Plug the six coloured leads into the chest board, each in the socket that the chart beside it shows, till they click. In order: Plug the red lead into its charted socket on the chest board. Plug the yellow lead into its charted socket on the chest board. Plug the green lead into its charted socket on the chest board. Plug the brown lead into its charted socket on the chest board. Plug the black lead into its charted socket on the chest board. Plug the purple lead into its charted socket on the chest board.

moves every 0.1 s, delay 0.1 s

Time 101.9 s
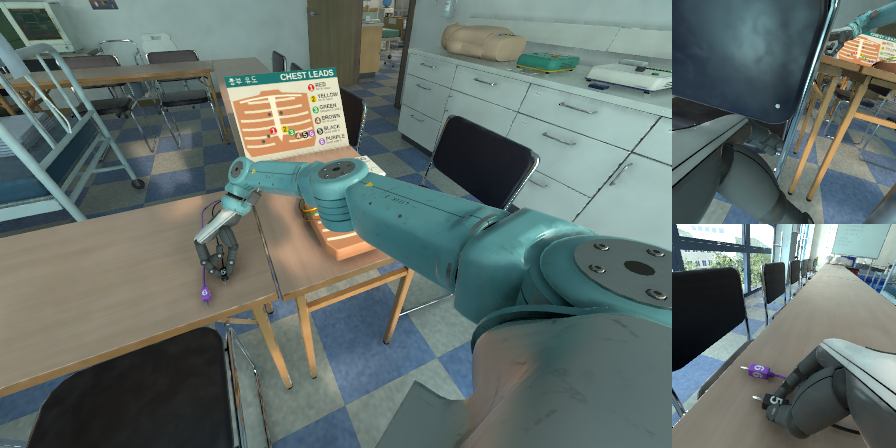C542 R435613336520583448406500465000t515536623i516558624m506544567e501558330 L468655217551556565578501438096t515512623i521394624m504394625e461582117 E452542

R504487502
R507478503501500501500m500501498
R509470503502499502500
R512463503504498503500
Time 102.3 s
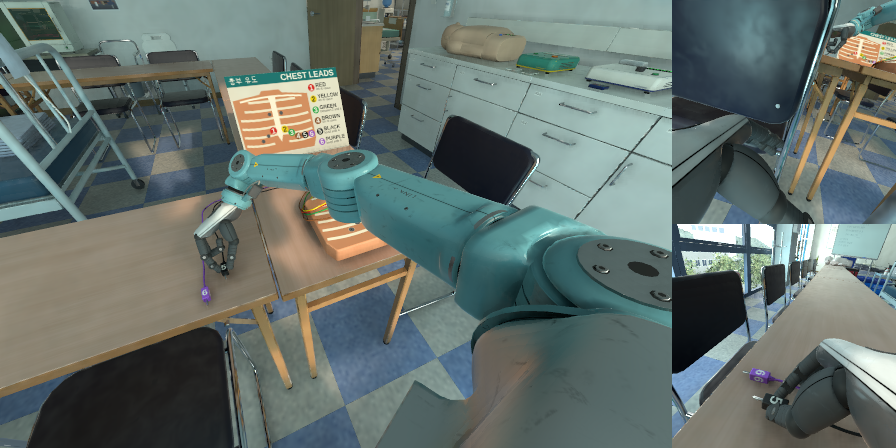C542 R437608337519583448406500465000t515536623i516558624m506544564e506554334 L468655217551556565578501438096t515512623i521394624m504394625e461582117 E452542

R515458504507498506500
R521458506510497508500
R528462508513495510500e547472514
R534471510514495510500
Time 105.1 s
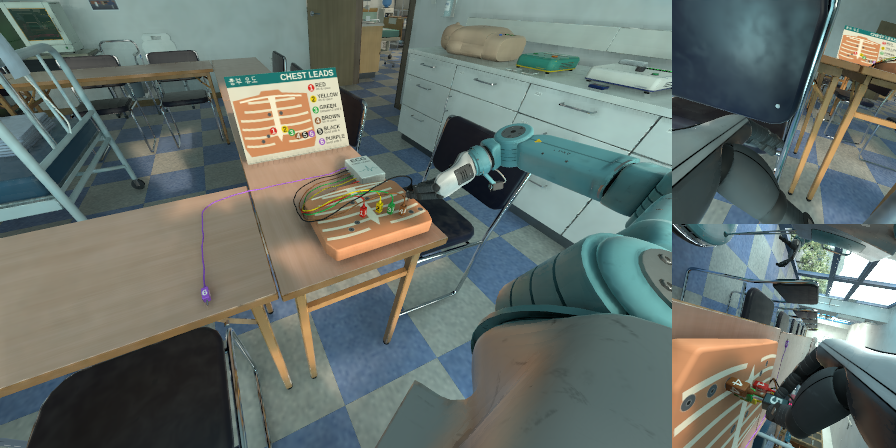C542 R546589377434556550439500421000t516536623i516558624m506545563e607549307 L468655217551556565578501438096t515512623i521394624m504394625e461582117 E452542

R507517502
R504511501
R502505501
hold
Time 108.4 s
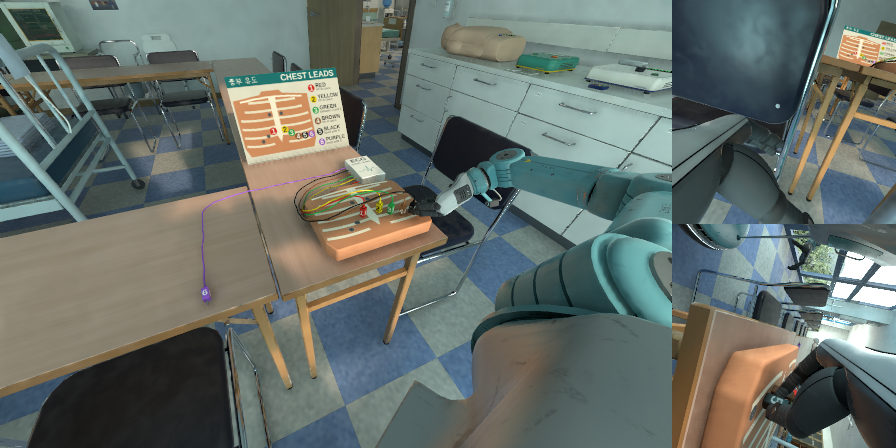C542 R550602379434556550439500421000t516536623i516558624m506545563e605551311 L468655217551556565578501438096t515512623i521394624m504394625e461582117 E452542

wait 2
R501499500t504528487i505473486
Rt501510497i501490497
R501498500t500499500i500501500
R502498499t500499500
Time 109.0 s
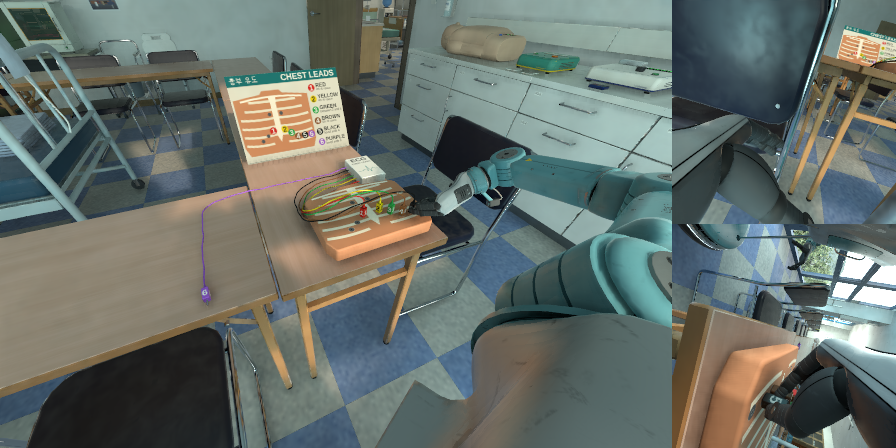C542 R550602379434556550439500421001t517536623i516558625m506545563e605551310 L468655217551556565578501438096t515512623i521394624m504394625e461582117 E452542

R505494496t500498500i500501500
R509489493t500498500i500501500
R511481491t500493500i500505500m500500502
R510473491498500499500t499494500m500499505e508497485
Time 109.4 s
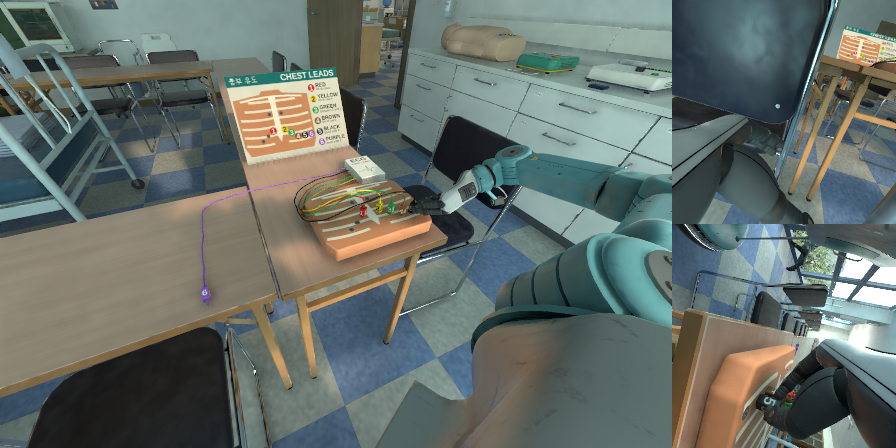C542 R552600378434556551439500421004t517534624i516561625m506545563e607550308 L468655217551556565578501438096t515512623i521394624m504394625e461582117 E452542

R501465490496501497500i499504500m500499504e507494488
R489462488494502495500m500499507e506489491
R473472485491502492500i499501500e502488499
R460484484488503490500t499499501m500500505
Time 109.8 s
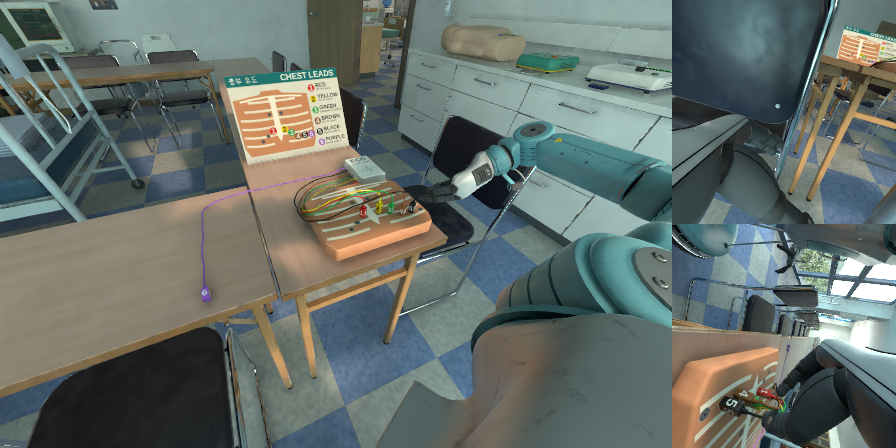C542 R553585373438561549438499422012t516528624i515566625m506543568e610547303 L468655217551556565578501438096t515512623i521394624m504394625e461582117 E452542

R453493484487503489500
R451498484486503489500m500500502
R452500485486504489500
R452500485486504489500
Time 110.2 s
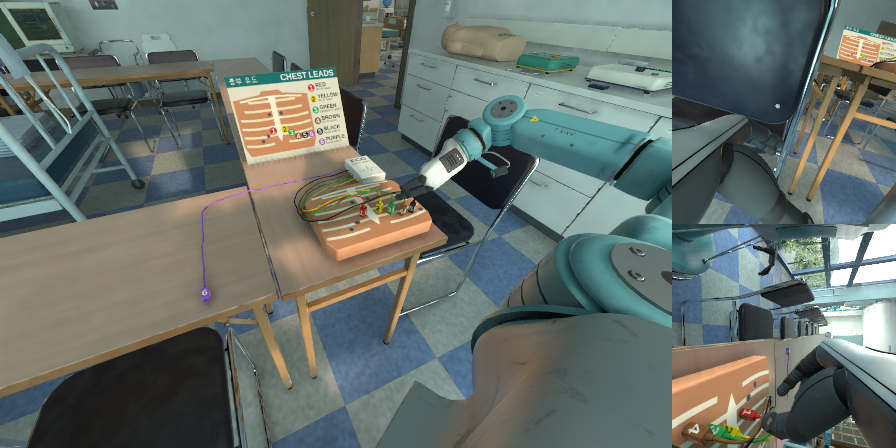C542 R535582366451578538434495425014t515526625i515567625m507543573e608541308 L468655217551556565578501438096t515512623i521394624m504394625e461582117 E452542

R452500484486504489500
R452500484486504489500
R452500485486504489500
R452501485486504489500
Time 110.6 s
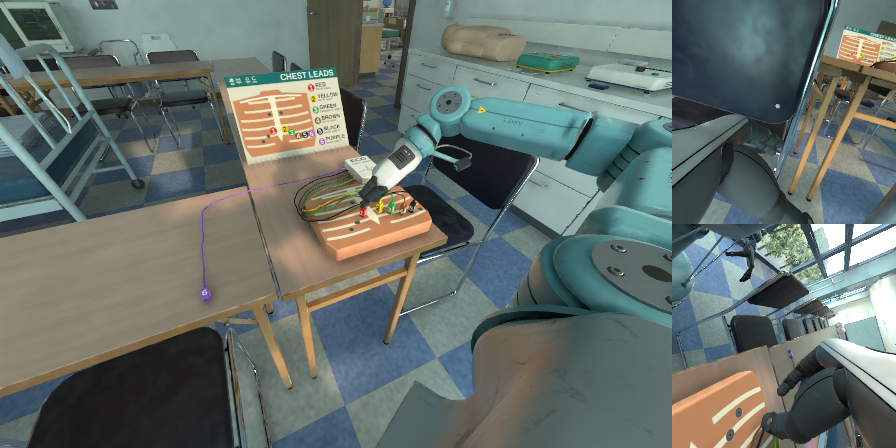C542 R515582359468592523428492431013t515527625i515567625m507543574e598539321 L468655217551556565578501438096t515512623i521394624m504394625e461582117 E452542

R452501485486504489500
R452501485486505489500
R452501485486504488500e453501527
R452501485487504488500
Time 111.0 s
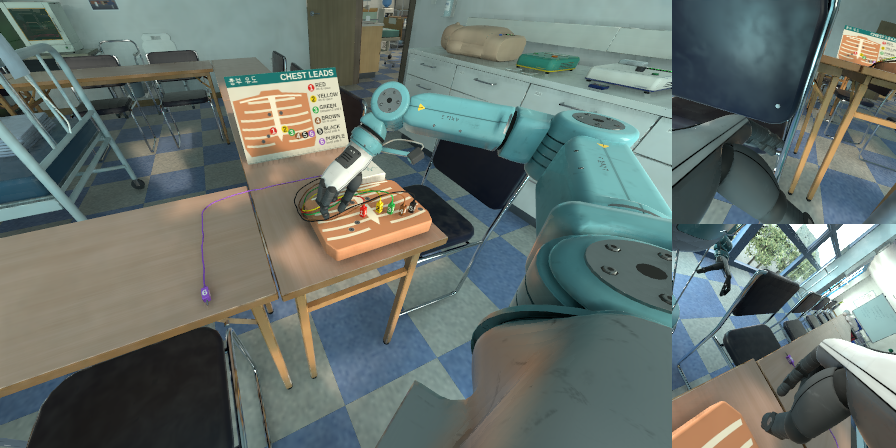C542 R497583352482598507424491436013t515527625i515567625m507543574e581541335 L468655217551556565578501438096t515512623i521394624m504394625e461582117 E452542

R452501486487504489500
R452502485486504489500
R453502485486504489500
R453503485487504489500
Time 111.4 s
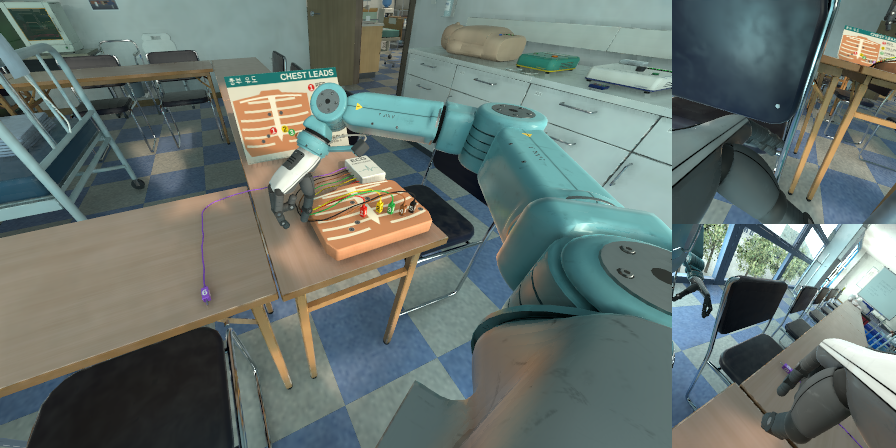C542 R477583345500599487419492443013t515527625i515567625m507543574e558541344 L468654217551556565578501438096t515512623i521394624m504394625e461582117 E452542

R453506485487504489500
R453510486487504489500
R455515486488504489500
R459519487489504491500
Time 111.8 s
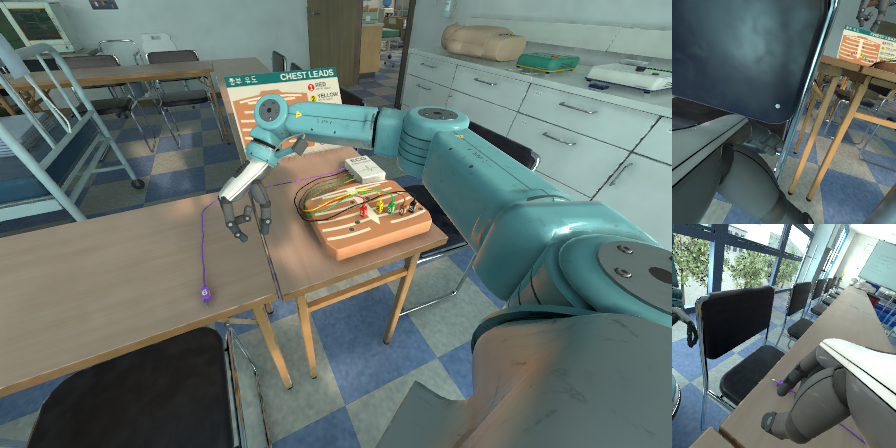C542 R455586337517592464414496449013t515527625i515567625m507543574e532543344 L468655217551556565578501438096t515512623i521394624m504394625e461582117 E452542

R465523489492503493500
R471525491495502496500
R477524492497501498500
R481522494499501499500
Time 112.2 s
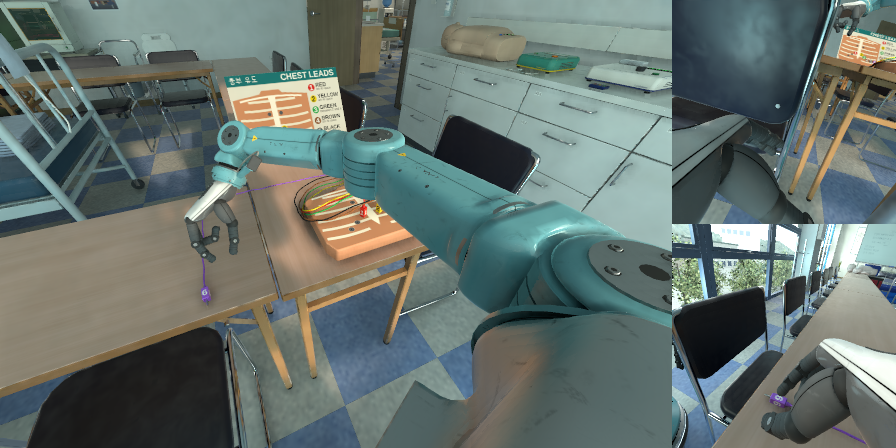C542 R440595332526584451412500453013t515527625i515567625m507543574e511549338 L468654217551556565578501438096t515512623i521394624m504394625e461582117 E452542

R485518495
R489514496
R494508498
hold
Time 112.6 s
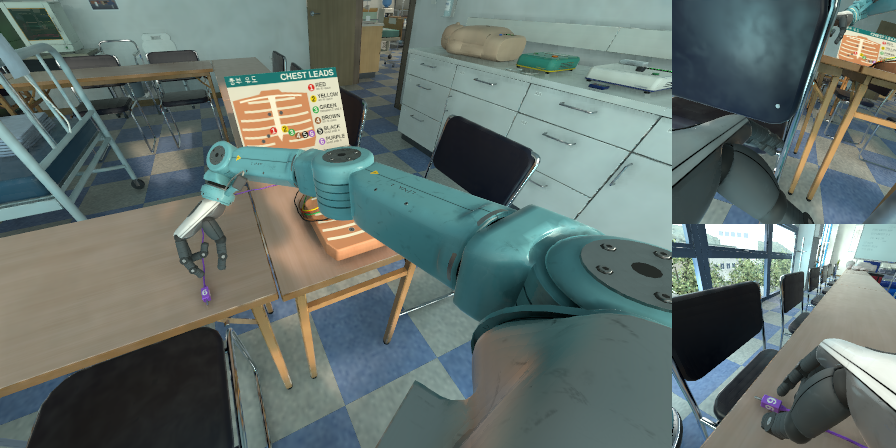C542 R433602329526583450411500454013t515527625i515567625m507543574e501553331 L468654217551556565578501438096t515512623i521394624m504394625e461582117 E452542

R500500501500500500500
hold
R500500500
R499501499
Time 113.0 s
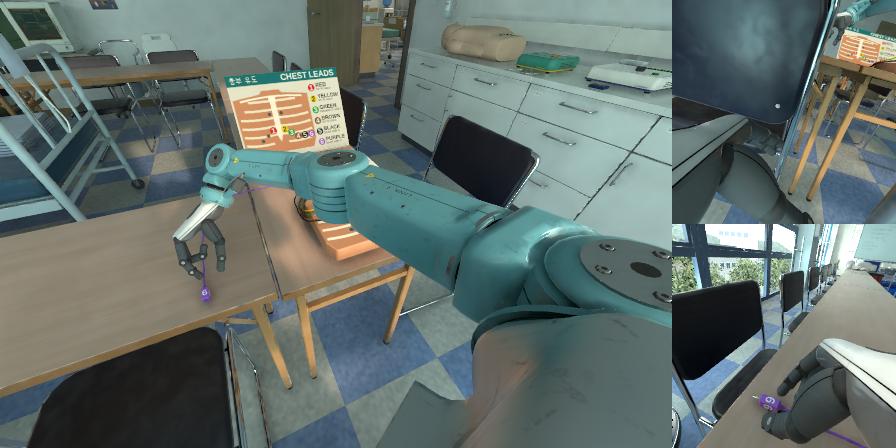C542 R433603329526583450411500454013t515527625i515567625m507543574e500553330 L468654217551556565578501438096t515512623i521394624m504394625e461582117 E452542

R495506494
R491511488500499500500
R491516487
R494518489
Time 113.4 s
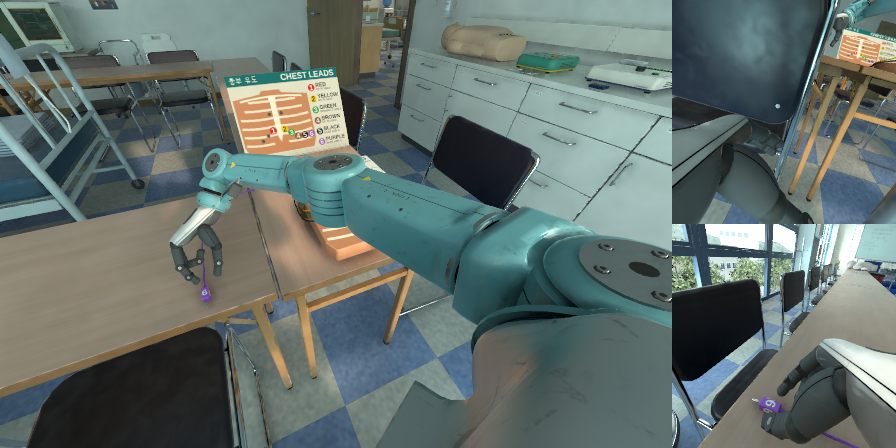C542 R431606327526583450412500453013t515527625i515567625m507543574e498555329 L468655217551556565578501438096t515512623i521394624m504394625e461582117 E452542

R498516493
R500512495t500504500i500498500
R500508498t500506500i500496500
Rt500506500
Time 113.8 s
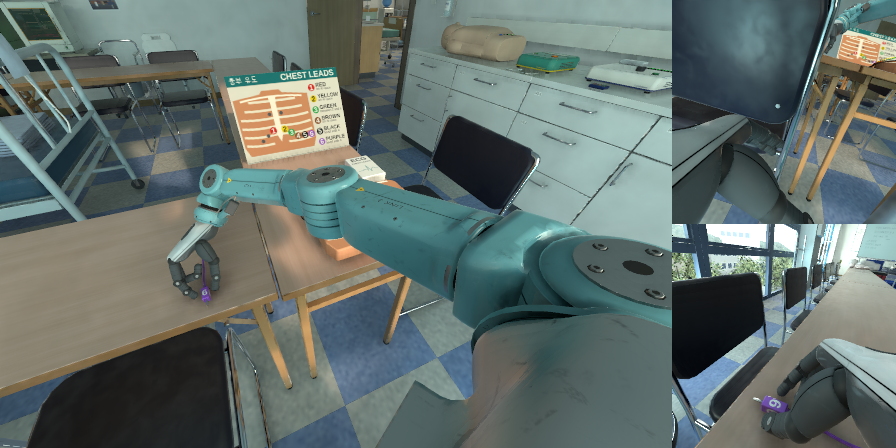C542 R430612323527583450412500453013t515527625i515567625m507543574e496558327 L468654217551556565578501438096t515512623i521394624m504394625e461582117 E452542

R500502500t500505500i500496500
Rt499501499
Rt500510497i501491498m500501499
Rt502524490i504478491m500500497
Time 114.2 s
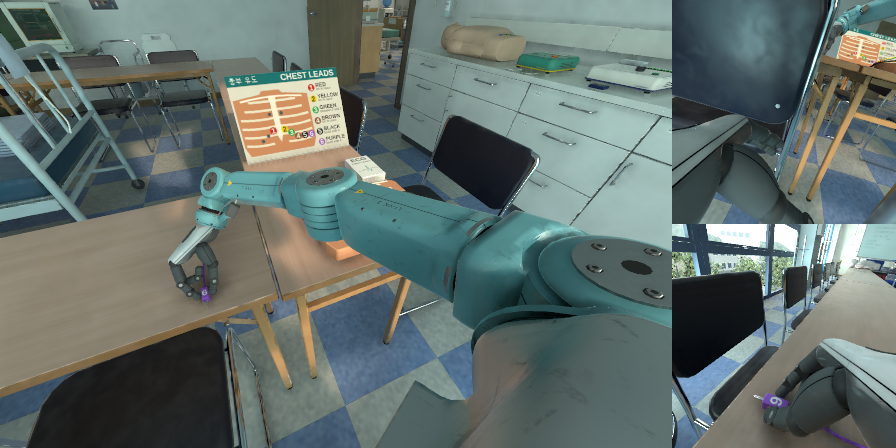C542 R430613323526583450412500453005t516533625i515562625m507543574e496559326 L468654217551556565578501438096t515512623i521394624m504394625e461582117 E452542

Rt504535483i507468483
R500500500t503526489i505475488m500500497
Rt501518494i503482493m500500497
Rt501515495i503484494m500500497
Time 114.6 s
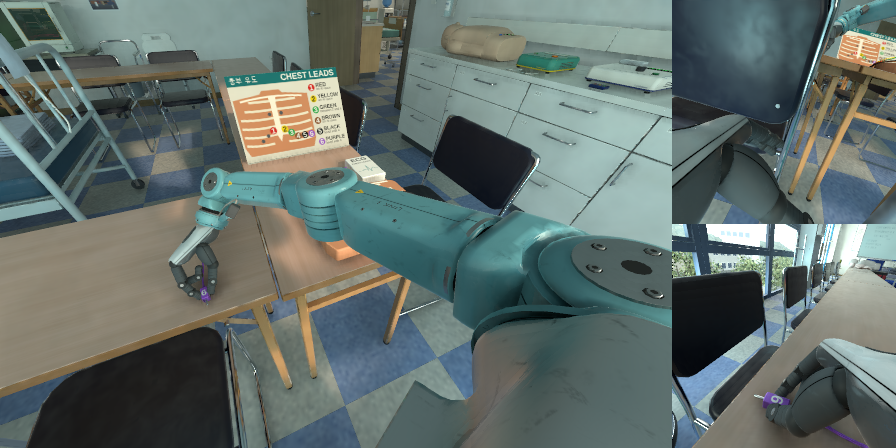C542 R430613323527583450412500453000t516537623i516559624m507543571e496559326 L468654217551556565578501438096t515512623i521394624m504394625e461582117 E452542

Rt501516494m500500497
Rm500500497
hold
R502495501m500500497
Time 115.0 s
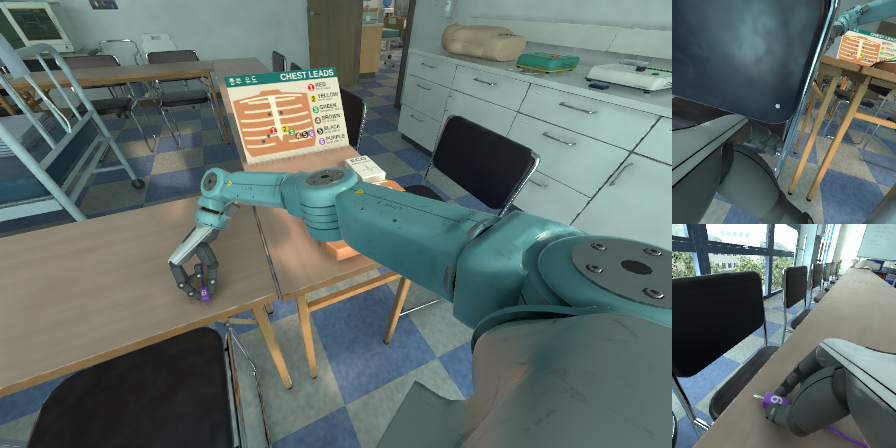C542 R430613323526583450412500453000t516536624i516560625m507544568e496559326 L468654217551556565578501438096t515512623i521394624m504394625e461582117 E452542

R504487502
R507478503501500501500
R510470504502499502500m500501498
R514462506504499503500
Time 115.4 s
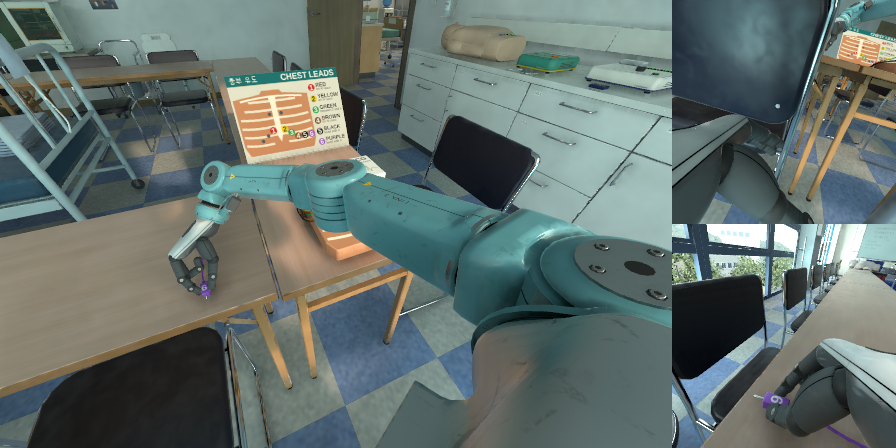C542 R431608324526583451412500453000t516536624i516560625m507544564e501556331 L468654217551556565578501438096t515512623i521394624m504394625e461582117 E452542

R517456507506498505500t502518493i503482492
R524456509509497508500t502516494i502484493
R532461513511497510500t503520492i503480491
R540470516512496512500t503524490i504476490e556479516
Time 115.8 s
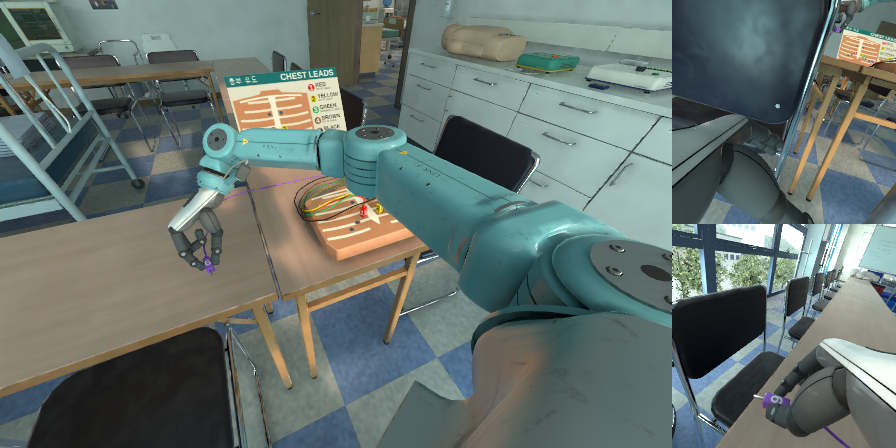C542 R439591327521589460413498450001t516536624i517560625m507545563e516546340 L468654217551556565578501438096t515512623i521394624m504394625e461582117 E452542

R545481518513496512500t503528487i505473487
R548490519513496512500t504531484i506470484
R549496520514496511500t505534482i507466481
R550499520514495511500t505535480i507465479
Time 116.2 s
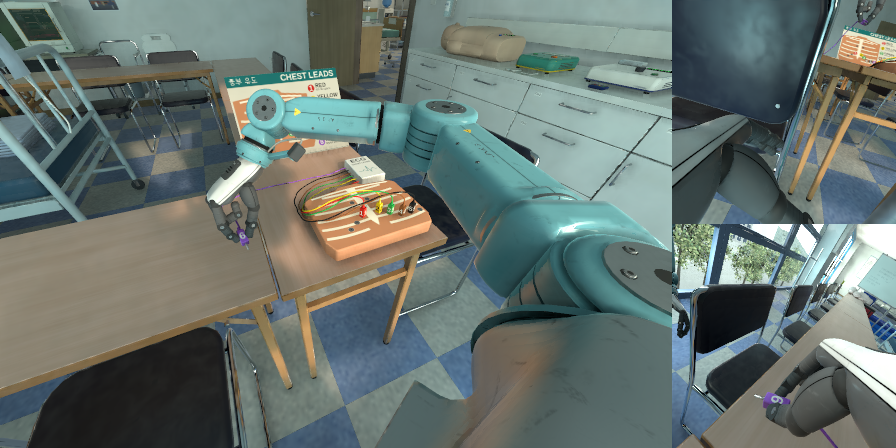C542 R454583335507597477416494446000t516537623i516559625m507545563e541540345 L468655217551556565578501438096t515512623i521394624m504394625e461582117 E452542

R550500520513495511500
R550500520513496511500t505535481
R549500521514496512500
R550501520514496512500
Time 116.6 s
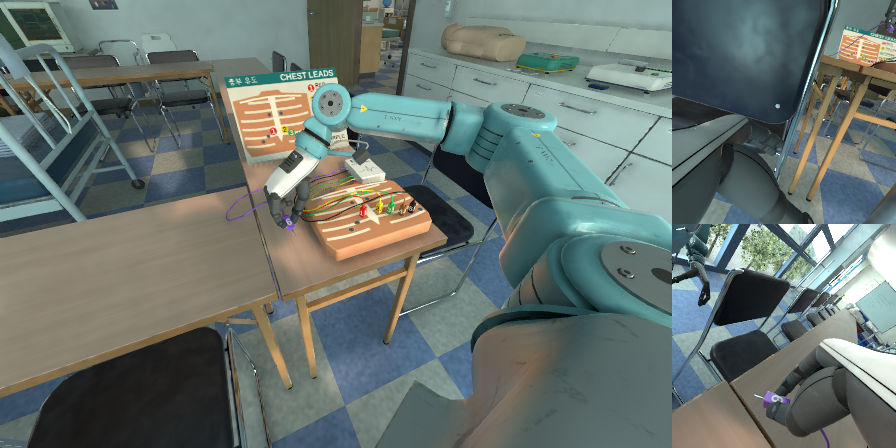C542 R475582344491600498421491439000t516538623i516560625m507545563e567541341 L468655217551556565578501438096t515512623i521394624m504394625e461582117 E452542

R550501520513496511500t505532483i507467481
R549501521513496511500t504526488i505473487m500501499
R549501521514496511500t502519492i503479491m500501498
R550501521514496512500t502515495i503484494m500501499e536499468
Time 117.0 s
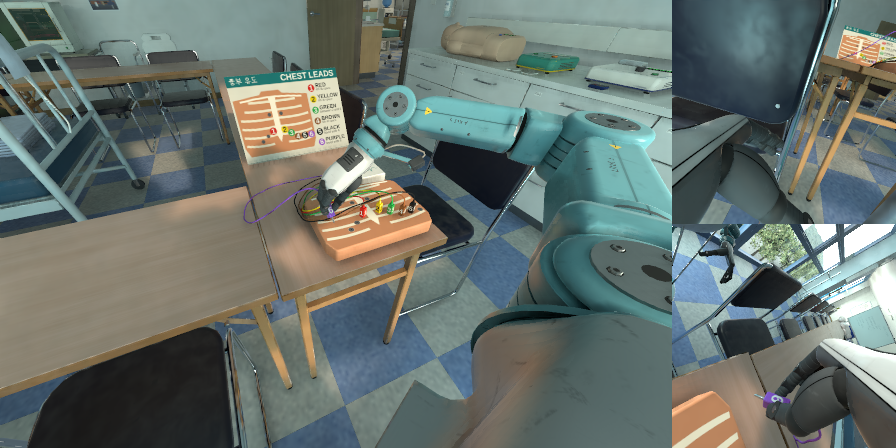C542 R498583355471594519427491432000t516537623i516559625m507545562e589540330 L468655217551556565578501438096t515512623i521394624m504394625e461582117 E452542

R550501521514496512500e531502468
R549502522514496512500m500500501e525504471
R549502521514496511500e520505474
R550502521514496511500e516507477
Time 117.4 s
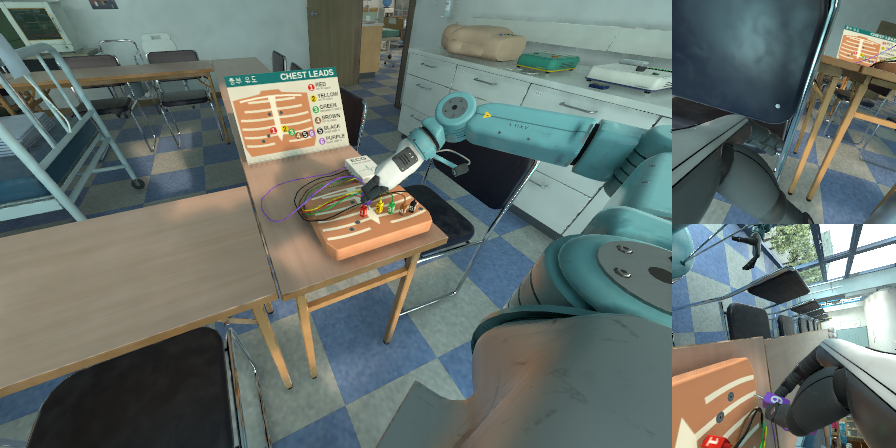C542 R519582364454581535432493427002t516536624i516559625m507546561e603540315 L468654217551556565578501438096t515512623i521394624m504394625e461582117 E452542

R549503521514496511500e512509481
R547505521513496510500e507510488
R544508520511497508500
R539512518507498506500t502518493i503482493
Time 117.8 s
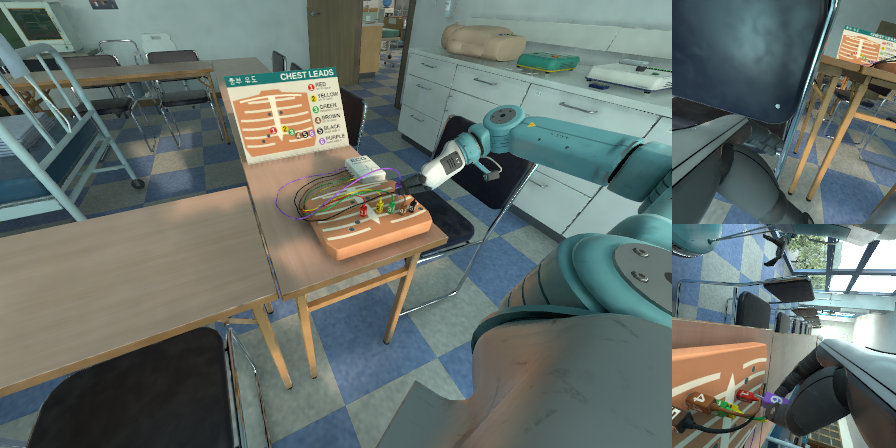C542 R539583374439564547437498422001t516536624i516559625m507546562e608544307 L468654217551556565578501438096t515512623i521394624m504394625e461582117 E452542

R532517516505499504500t502522490i503478490
R524520512t503526488i504475488
R517521508501500500500t503525489
R511519505t507515494i494482492
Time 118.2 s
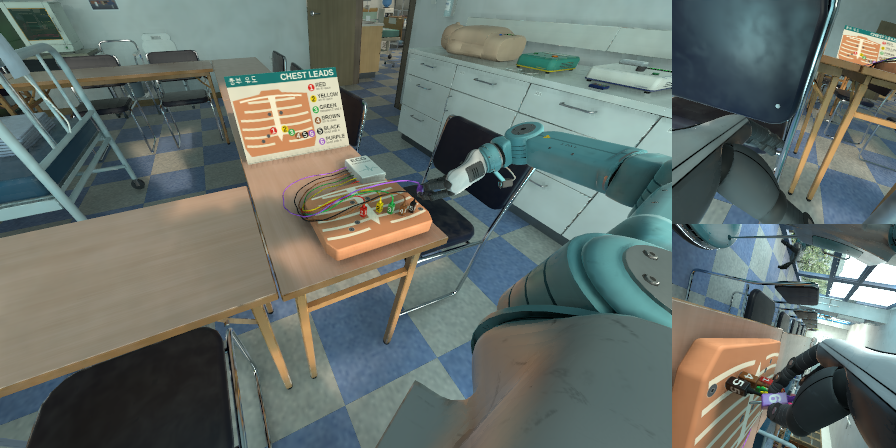C542 R552588380434556550439500421000t515538623i525558625m507546562e607546309 L468654217551556565578501438096t515512623i521394624m504394625e461582117 E452542

R507517504t510514495i499484493
R504511502t510516494i501484494
R502505501
Rt503517494i502485495
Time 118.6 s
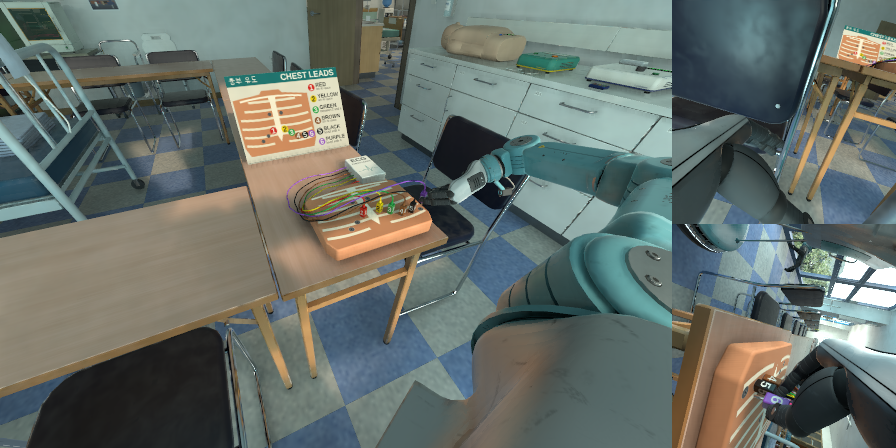C542 R557596382434556550439500420001t517536624i516559624m507546562e605546312 L468654217551556565578501438096t515512623i521394624m504394625e461582117 E452542

hold
hold
R501501501t499515494i503483493
R501501503
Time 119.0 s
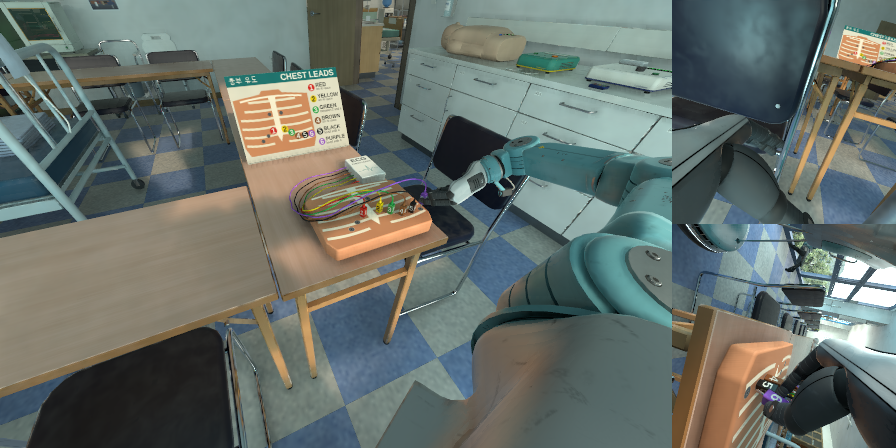C542 R557596382434556550439500420001t520537624i516560625m507546562e605546312 L468654217551556565578501438096t515512623i521394624m504394625e461582117 E452542

R501502503
R500503503
R500504502
R500505500
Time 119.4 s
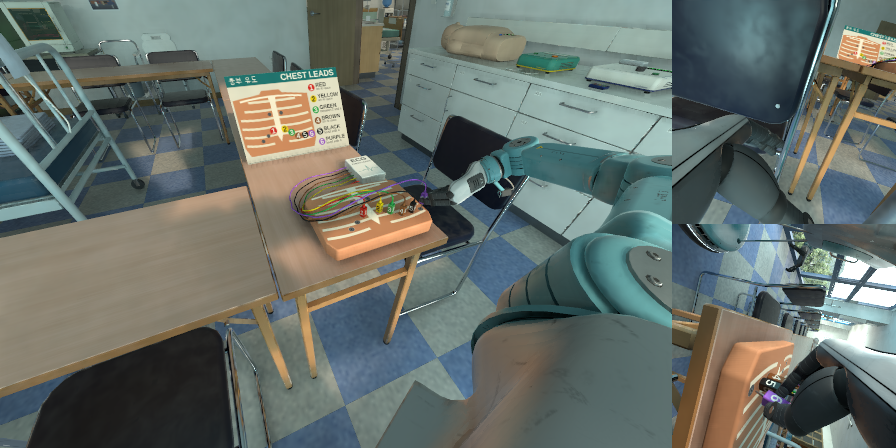C542 R557597383434556550439500420001t519536624i516559625m507546562e604546314 L468654217551556565578501438096t515512623i521394624m504394625e461582117 E452542

R501505500
R500504500
R500503500
hold
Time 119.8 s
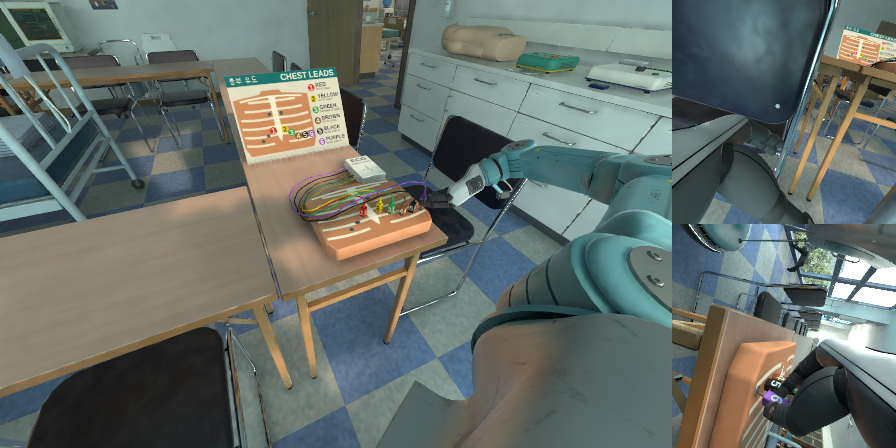C542 R557599383434556550439500421001t518536624i516559625m507546562e603547315 L468654217551556565578501438096t515512623i521394624m504394625e461582117 E452542

Rt500520492i504480492
Rt500524490i504476489
R500501500t501529486i505471485
R500501499t502532483i504467481
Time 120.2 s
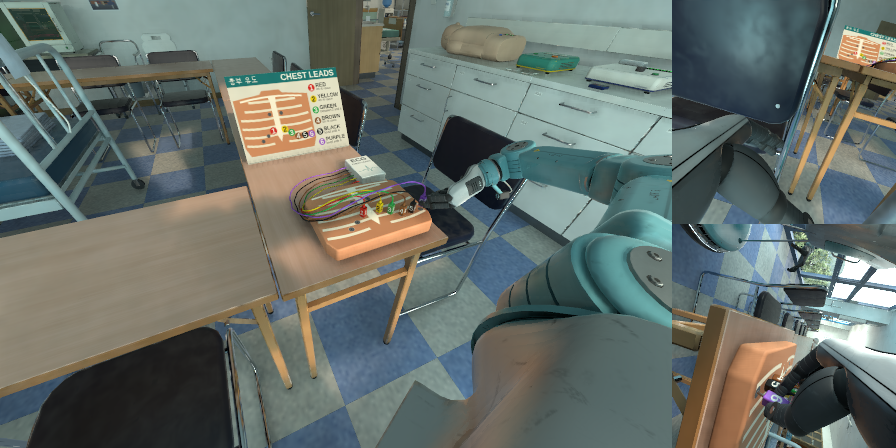C542 R557599383434556550439500420001t518537623i518560625m507546562e603547315 L468655217551556565578501438096t515512623i521394624m504394625e461582117 E452542

R499501498t503535480i505464478
R498501497t503533483i506467481
R498501497t502526488i505473487
Rt503523490i505476489
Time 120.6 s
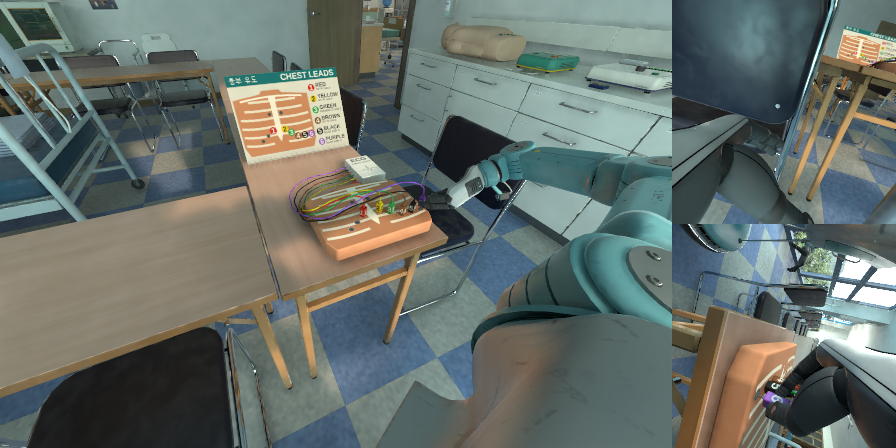C542 R557599382434556550439500421000t516537623i516559624m507546562e604547314 L468654217551556565578501438096t515512623i521394624m504394625e461582117 E452542

R499501499t504527488i505473487
Rt505526488i505474487
Rt504520492i504480492
Rt505523490i504476489
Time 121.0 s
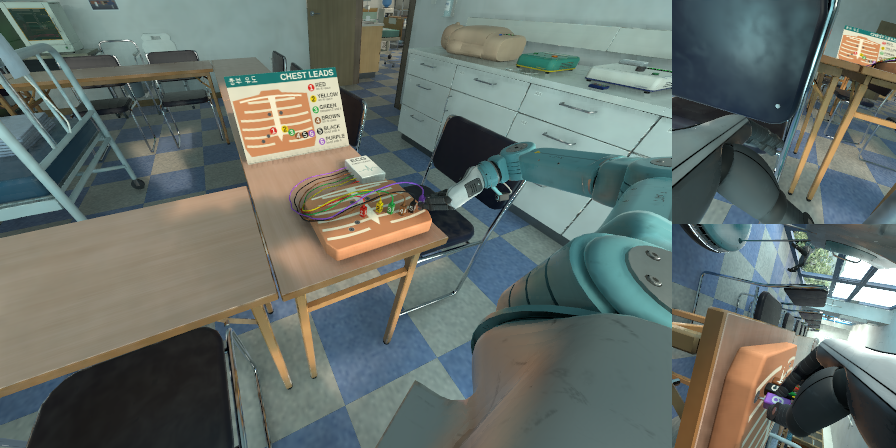C542 R557600382434556550439500421001t515537623i516559625m507546562e604547313 L468654217551556565578501438096t515512623i521394624m504394625e461582117 E452542

Rt505527487i504472486
Rt506532484i504467482
R500501501t507535481i507465479
R501502501t507534482i507466481
